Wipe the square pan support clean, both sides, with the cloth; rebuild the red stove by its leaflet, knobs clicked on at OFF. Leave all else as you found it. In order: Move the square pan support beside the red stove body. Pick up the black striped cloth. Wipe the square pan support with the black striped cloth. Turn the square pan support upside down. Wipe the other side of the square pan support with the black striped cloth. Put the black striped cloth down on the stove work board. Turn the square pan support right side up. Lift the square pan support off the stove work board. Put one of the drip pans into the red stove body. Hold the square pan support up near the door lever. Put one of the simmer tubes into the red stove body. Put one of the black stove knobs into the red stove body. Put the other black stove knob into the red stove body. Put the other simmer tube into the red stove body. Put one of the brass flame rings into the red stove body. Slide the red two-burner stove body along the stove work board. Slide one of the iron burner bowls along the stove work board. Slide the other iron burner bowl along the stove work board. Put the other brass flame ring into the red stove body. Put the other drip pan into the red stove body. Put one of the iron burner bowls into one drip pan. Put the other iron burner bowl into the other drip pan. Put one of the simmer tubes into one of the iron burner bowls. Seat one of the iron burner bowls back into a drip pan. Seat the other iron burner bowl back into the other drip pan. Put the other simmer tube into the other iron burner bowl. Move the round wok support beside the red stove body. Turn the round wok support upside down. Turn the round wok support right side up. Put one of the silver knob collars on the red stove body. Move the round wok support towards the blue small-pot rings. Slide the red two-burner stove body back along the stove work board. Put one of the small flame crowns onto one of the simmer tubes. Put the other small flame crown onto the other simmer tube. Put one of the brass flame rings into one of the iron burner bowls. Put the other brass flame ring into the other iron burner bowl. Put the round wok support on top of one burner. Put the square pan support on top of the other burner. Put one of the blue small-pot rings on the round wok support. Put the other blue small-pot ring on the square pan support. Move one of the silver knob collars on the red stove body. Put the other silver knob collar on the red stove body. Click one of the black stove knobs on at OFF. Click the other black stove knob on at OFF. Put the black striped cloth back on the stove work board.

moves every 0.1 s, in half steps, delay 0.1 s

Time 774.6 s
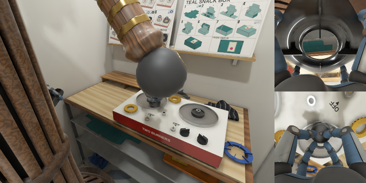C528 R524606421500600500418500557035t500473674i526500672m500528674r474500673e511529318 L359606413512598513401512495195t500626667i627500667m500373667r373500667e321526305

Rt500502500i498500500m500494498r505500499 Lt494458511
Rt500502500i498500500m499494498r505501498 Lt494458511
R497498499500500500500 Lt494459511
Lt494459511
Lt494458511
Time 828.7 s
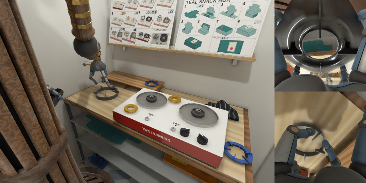C528 R420618512500600500576500565033t500468679i644500660m500521679r354500658e441529411 L359607413512598513401513495195t500626667i627500667m500373667r373500667e321511308

Rt500502499m500495498 Lt494459511
Rt500511493i500501500m500480489r503500503 Lt494459511
Rt500503500i502500498m500499500r500500499 Lt494459511
Rt500501502r499500499 Lt494459511
Rt500498503r498500498 Lt494459511
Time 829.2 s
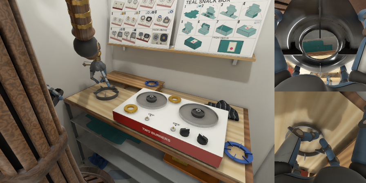C528 R420618512500600500576500565006t500483675i643500660m500508674r356500659e441529411 L359607413512598513401513495195t500626667i627500667m500373667r373500667e321511308

Rt500504498i502500498m500495497r500500501 Lt494459511
R502500499t500500501i503500497m500502501r500500501 Lt494459511
R502504499t500502499i503500497m500497498r501500501 Lt494459511
R502510499t500499501i505500496m500505502 Lt494459511
R502516499500502500500r499500499 Lt494459511
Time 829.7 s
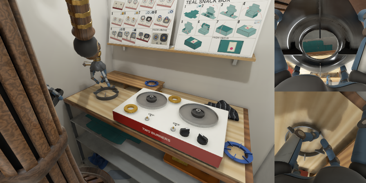C528 R420619512500600500576500565013t500482678i642500661m500515677r355500658e441529411 L359607413512598513401513495195t500626667i627500667m500373667r373500667e321511308

R502520499i503500497 Lt494459511
R501522497 Lt494459511
R501522497 Lt494459511
R502520499 Lt494459511
R502516499 Lt494459511
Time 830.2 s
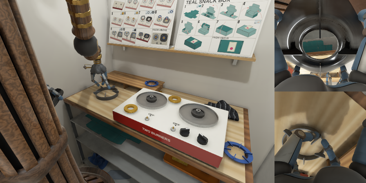C528 R420625512500600500576500565016t500482678i646500658m500518678r354500657e440528413 L359607413512598513401513495195t500626667i627500667m500373667r373500667e321511308

R501512497 Lt494459511
R499508498 Lt494459511
R500506500 Lt494459511
Lt494459511
R501500497 Lt494459511
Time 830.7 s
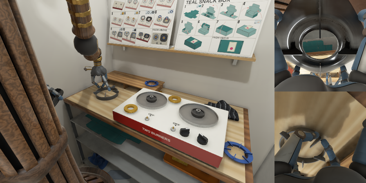C528 R420628512500600500576500565016t500482678i646500658m500518678r354500657e440528414 L359607413512598513401513495195t500626667i627500667m500373667r373500667e321511308

Lt494459511
Lt494459511
Lt494459511m500564513
Rt500504500m500496500 Lt494459511
Lt494459511
Rt500504500m500496500 Lt494459511
Rt500504500m500495500 Lt494459511
Rt500504500 Lt494459511
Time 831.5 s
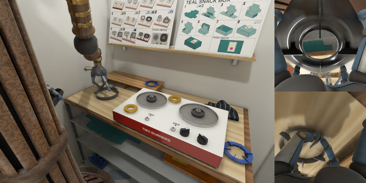C528 R420629512500600500576500565009t500486678i646500658m500514679r354500657e440528414 L359607413512598513401513495195t500626667i627500667m500373667r373500667e321511308

Rt500504500m500495500 Lt494459511
Rt500504500m500495500 Lt494459511
Rt500501500 Lt494459511
Rt500505496i497500502m500492494r503500503 Lt494459511
Rt500511493i493500506m500484489r507500506 Lt494459511
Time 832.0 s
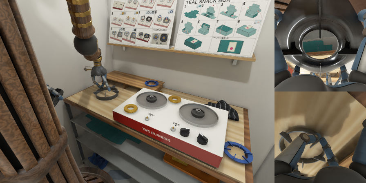C528 R420628512500600500576500565001t500490679i646500658m500510680r354500657e440528414 L359607413512598513401513495195t500626667i627500667m500373667r373500667e321511308

Rt500514491i492500506m500480486r507500506 Lt494459511
Ri492500506m500481487r508500506 Lt494459511
Ri492500506r508500506 Lt494459511
Ri492500505r508500506 Lt494459511
Ri492500505r508500505 Lt494459511
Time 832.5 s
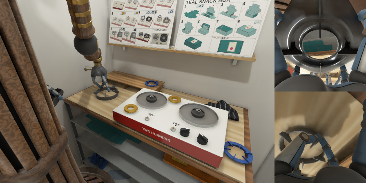C528 R420629512500600500576500565000t500491678i635500666m500508678r364500665e440528414 L359607413512598513401513495195t500626667i627500667m500373667r373500667e321511308

R501496497499500498500i492500505r508500505 Lt494459511
R503492496i492500505r508500505 Lt494459511
R503488496499502498500i492500504r508500505 Lt494459511
R503486496496502497500i492500504 Lt494459511
R501480497496500497500i493500504 Lt494459511
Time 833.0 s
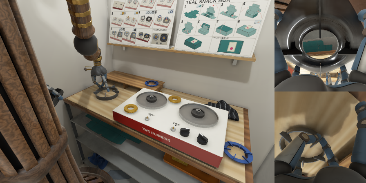C528 R421628512501600499577500564000t500491678i623500673m500508678r376500674e440528414 L359607413512598513401513495195t500626667i627500667m500373667r373500667e321511308

R503474496495500496500 Lt494459511
R504470495495500496500 Lt494459511
R505468493495500496500 Lt494459511
R505470493494500496500 Lt494459511
R505470493493500495500 Lt494459511
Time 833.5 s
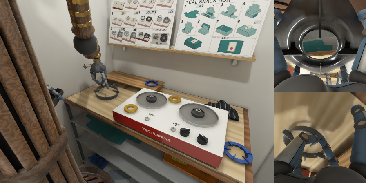C528 R421621511504600496577499564000t500491678i616500677m500508678r379500675e439527414 L359607413512598513401513495195t500626667i627500667m500373667r373500667e321511308

R507468492 Lt494459511
R508470489495500496500 Lt494459511
R510472488495500496500 Lt494459511
R512472487495500496500 Lt494459511
R512472485494500496500 Lt494459511
